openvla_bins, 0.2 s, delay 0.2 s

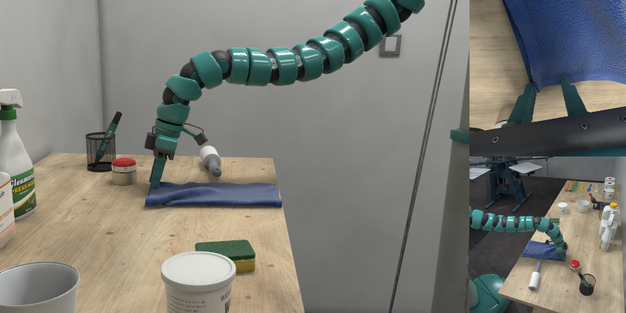R -197 60 1254, -27 94 19, 19 25 -95, 38. Camera 395, 2 -97 -24

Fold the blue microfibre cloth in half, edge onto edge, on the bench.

124 116 144 128 128 128 87
